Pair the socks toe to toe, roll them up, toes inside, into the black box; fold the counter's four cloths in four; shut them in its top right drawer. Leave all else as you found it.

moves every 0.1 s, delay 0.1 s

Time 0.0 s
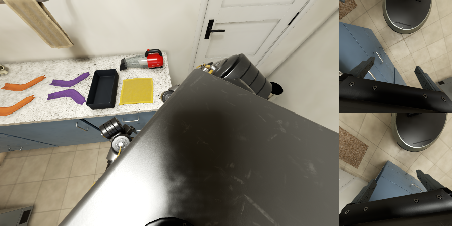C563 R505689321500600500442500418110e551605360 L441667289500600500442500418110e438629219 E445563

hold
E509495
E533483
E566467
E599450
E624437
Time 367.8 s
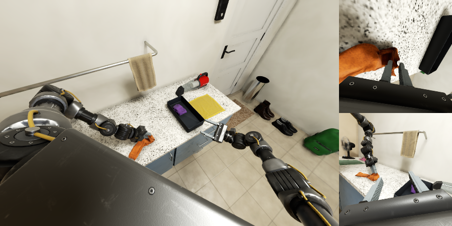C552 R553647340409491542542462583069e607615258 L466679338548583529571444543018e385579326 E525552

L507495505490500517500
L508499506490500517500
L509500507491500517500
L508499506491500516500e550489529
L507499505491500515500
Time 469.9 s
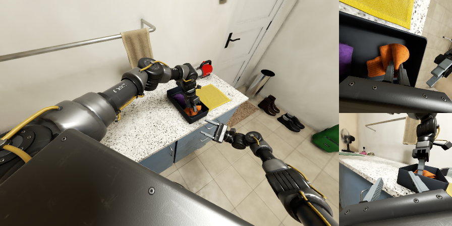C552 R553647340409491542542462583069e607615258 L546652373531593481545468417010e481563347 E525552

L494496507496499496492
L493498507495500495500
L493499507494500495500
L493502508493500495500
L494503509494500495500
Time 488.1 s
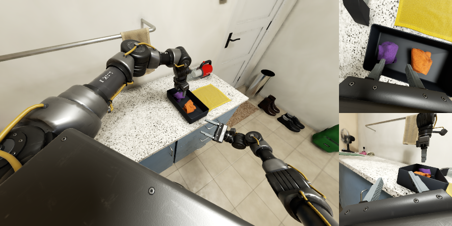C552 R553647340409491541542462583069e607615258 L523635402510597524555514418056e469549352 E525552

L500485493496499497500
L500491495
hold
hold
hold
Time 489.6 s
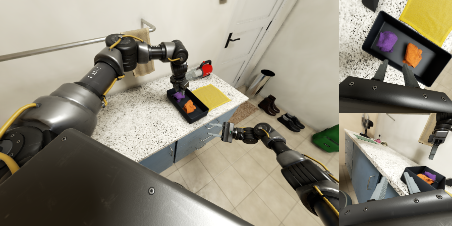C552 R561645333403510524514442580045e617603262 L519628393511597521576505436040e459545354 E525552

R511497489506491488500 L495498490499488499500
R512497489507491488500 L494499489499488499500
R513497490507491488500 L494498490499488499500e498494500
R513497489507491488500 L494498490499488500500e498490500
R513497489507490488500e512478501 L494498489499487500500e500488500
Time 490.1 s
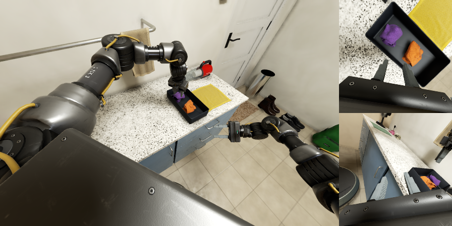C552 R567644327405528511488432573045e624594263 L516627388508597522589503454040e456545354 E525552

R514497488508490487500e517478500 L494498488499486499500e499488499
R515498488508490487500e517478497 L493498488499486499500e499489499
R516496488508490486500 L493497488499486499500e499488499
R516497488508489486500 L493498487499486499500e500491499
R516497488508489486500 L494498487499486499500e500491499
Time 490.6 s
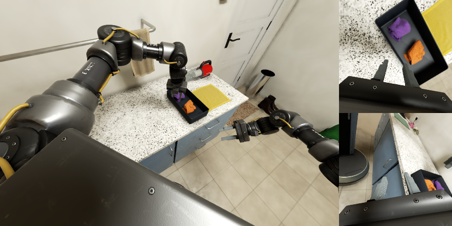C552 R575643321413549500460429558045e632583262 L513626382504597522597502477040e455539354 E525552

R516496489508489486500 L493498487499486500500e501491499
R517496489508489485500 L493498487499486499500e500492499
R518496489509489485500 L492500489499485498500e494495500
R518496488509489486500e512476494 L491501491499486497500e492495500
R517496488508489486500e511475494 L490503492499486496500e489497500
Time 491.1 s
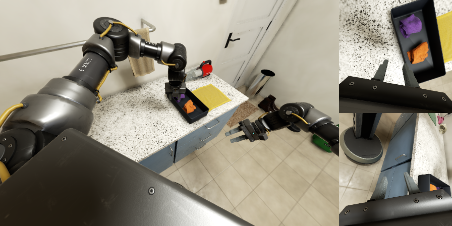C552 R584641315430571494432436536045e638572260 L509626375500598521600499504040e454535354 E525552

R517496489508490486500 L490504492499486495500
R517496490508490486500 L490504492500486495500
R518496490508490486500 L491503492500487495500
R517496491508489486500 L491503493499487496500
R517495491508490487500 L491503493499487496500
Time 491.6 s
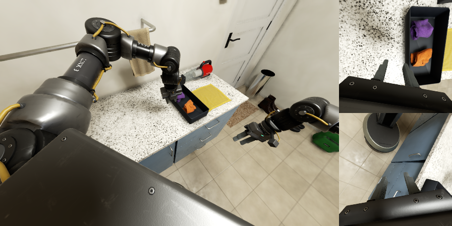C552 R593639310451587495413452512045e643562256 L504627371503598521595491529040e447535354 E525552

R516496491507490487500 L491503493500488496500
R516496492507491488500e506482493 L491503493500488496500
R515495492507491488500e505478495 L492503494500488496500
R514495492507491488500e505484494 L492503494499489496500
R514496492507492489500e506489494 L492502494499489496500
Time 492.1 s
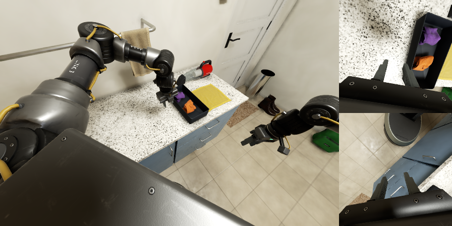C552 R602637305473596501404474490045e647553252 L500629367506598521585484550040e440538354 E525552

R514496493506492489500 L492503494500490496500
R514494494506492490500 L494501495500490496500
R512496493506493490500 L494503495500490497500
R512496494506493490500 L493502495500490497500
R512496494505493490500 L493502495500491497500
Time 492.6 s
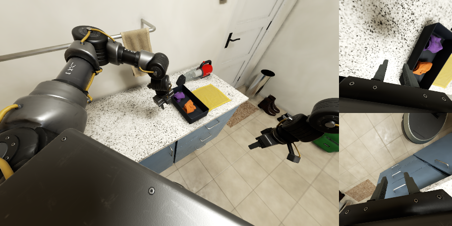C552 R609634302492599511404495474045e649549248 L496630364508597522572479566040e435540354 E525552

R511496494505493491500 L494502495499492497500
R510496495505493491500e502491495 L494502495499492497500
R511496495505493491500e502487495 L494502495500491497500
R510496495505494492500e502490494 L494502496500492497500
R506497496503497495500e502496495 L496502497500495498500
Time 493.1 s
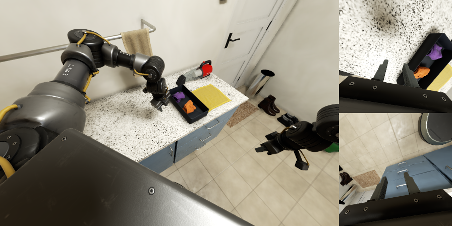C552 R616633299508597521409516461045e651544244 L493632361510597523558475578040e429543353 E525552

Re500499500
hold
hold
hold
R500500500
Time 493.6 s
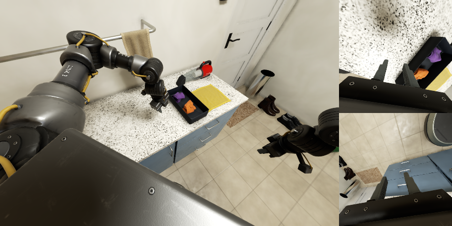C552 R617632298511597523410520460045e651544244 L492633361511597524555474579040e429543353 E525552

B496500500
B483500500
B467500501
B456500503
B453500504
